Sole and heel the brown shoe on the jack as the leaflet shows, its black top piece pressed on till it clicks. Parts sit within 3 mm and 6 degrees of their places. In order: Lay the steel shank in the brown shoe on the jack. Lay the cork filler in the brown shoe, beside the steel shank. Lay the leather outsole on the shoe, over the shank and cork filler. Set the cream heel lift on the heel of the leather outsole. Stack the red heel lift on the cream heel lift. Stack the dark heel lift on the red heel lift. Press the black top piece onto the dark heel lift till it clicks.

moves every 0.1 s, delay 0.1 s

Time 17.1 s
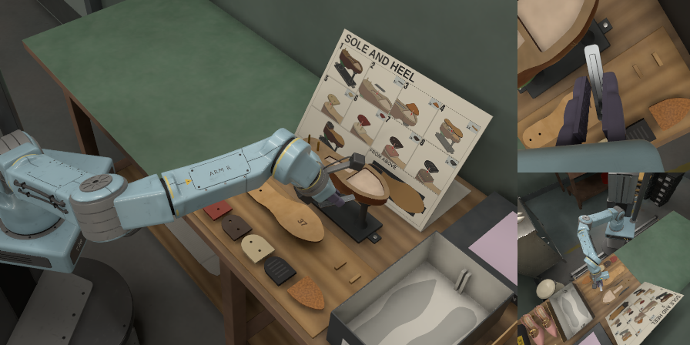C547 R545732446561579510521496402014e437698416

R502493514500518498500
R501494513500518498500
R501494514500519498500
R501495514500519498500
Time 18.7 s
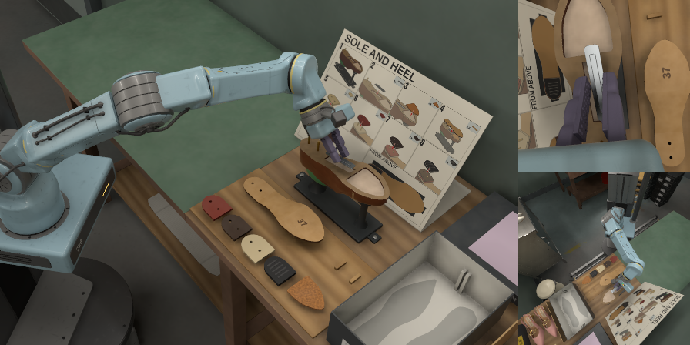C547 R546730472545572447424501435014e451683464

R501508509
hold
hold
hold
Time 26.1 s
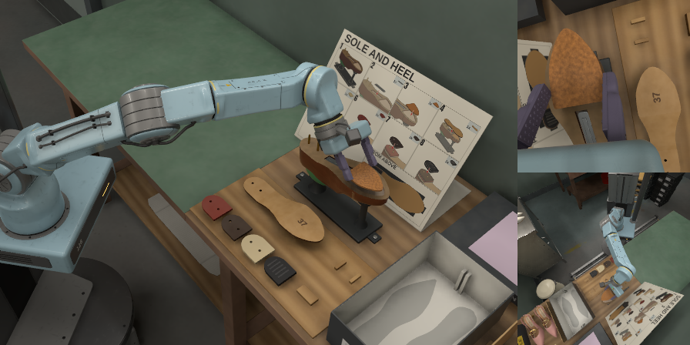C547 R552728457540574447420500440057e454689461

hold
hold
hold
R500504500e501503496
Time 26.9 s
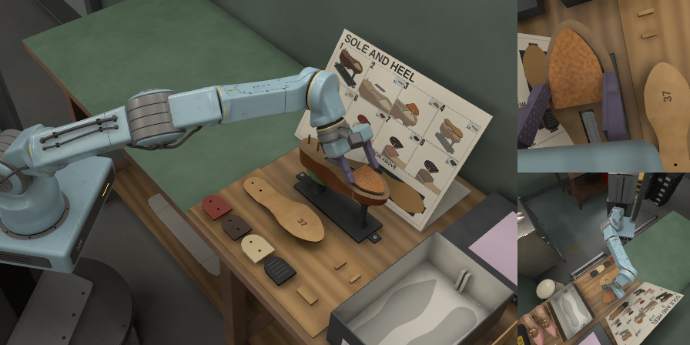C547 R553732458541574447420500439057e455691460

R500503500
hold
hold
R500500500500500500508
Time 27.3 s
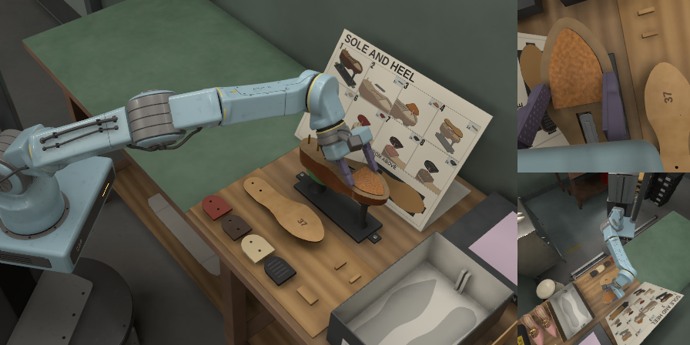C547 R553734458541574447420500439057e455691460

hold
hold
hold
hold
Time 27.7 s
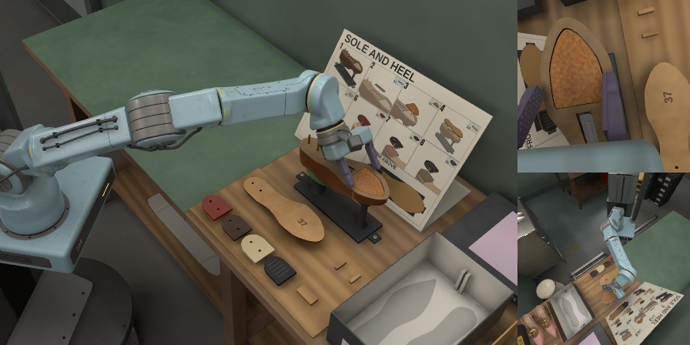C547 R553734458541574447420500439065e455691459

hold
R499496500
R497491500
R485488501
R472490503500500500492
R461497505501499500500
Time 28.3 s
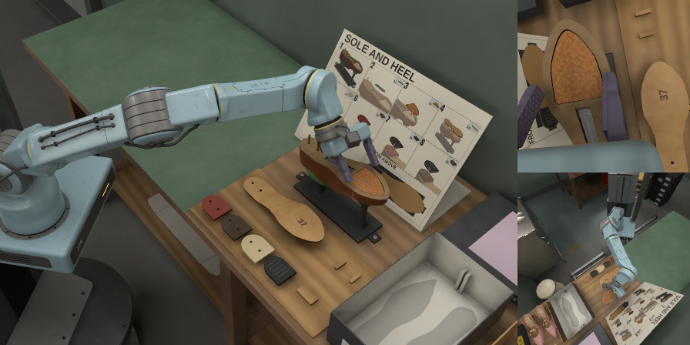C547 R548730458541574447421500439065e450684457

R454505507501499501500e470467484
R450512507501499502500e470470486
R449518508502499502500e471473490
R451525510502499502500e476479494
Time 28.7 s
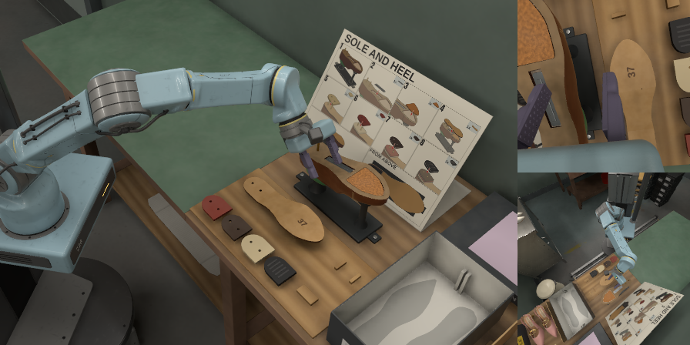C547 R528733461541575448422500438057e437670451

R455530510e483485497
R462538510501499501500e493494499
R471543510e504503500
R484540508e512510501
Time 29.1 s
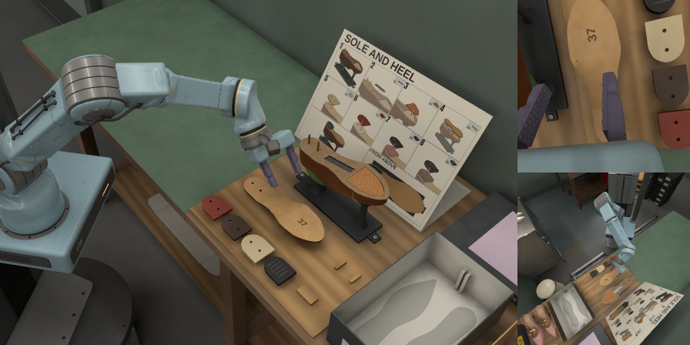C547 R510748465541577450423500436057e433667451

R495531506e514513502
R500518503
R500507502
hold
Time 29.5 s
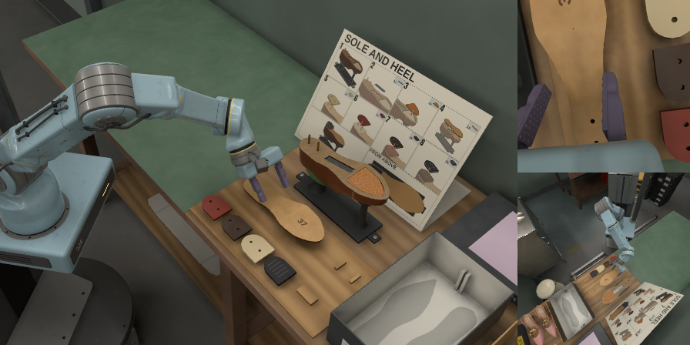C547 R508759467540577451423500437057e437670451

hold
hold
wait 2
R501499499
hold
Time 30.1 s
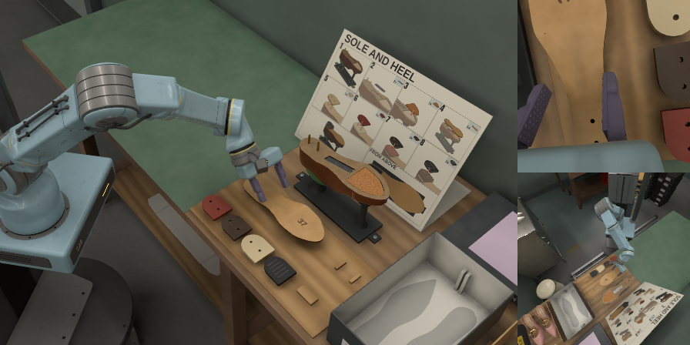C547 R507759467540577451423500436057e437670451

hold
hold
R500508501500500501500
R500515501
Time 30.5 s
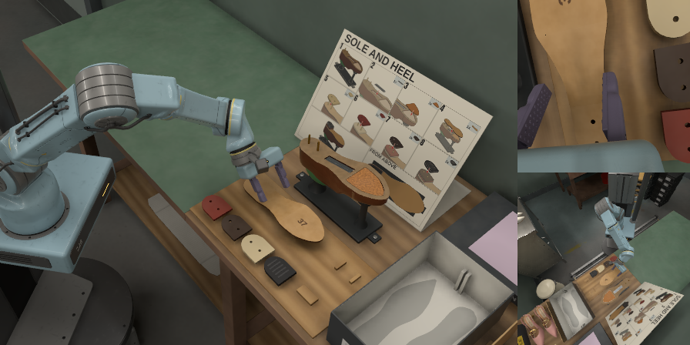C547 R508760467540577451423499437057e438671451

R500515500
R500510500501500500500
R500506500
R500504500
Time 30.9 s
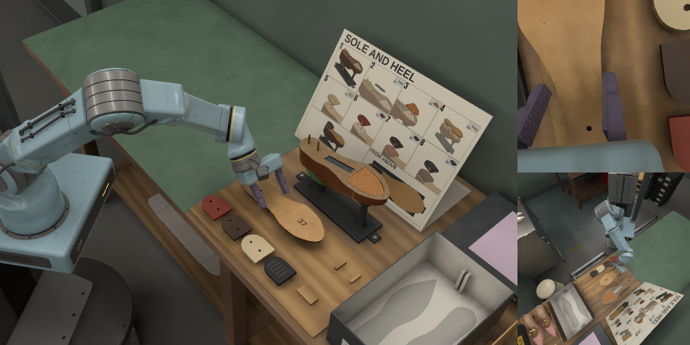C547 R508765467540578451423500437057e440673451

hold
R500501500
R500501499500500500488
hold
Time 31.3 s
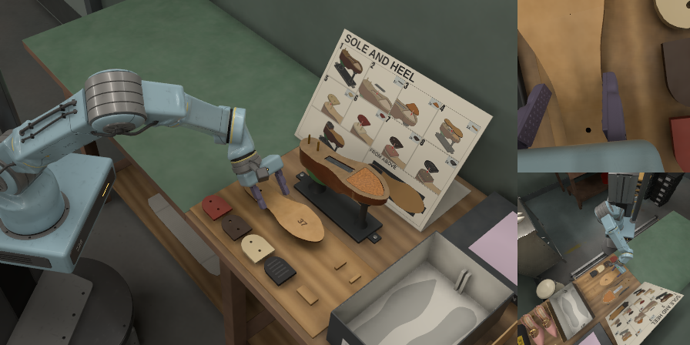C547 R508765467540578451423500437057e441674451

R500500500
hold
hold
R500500500500500500492
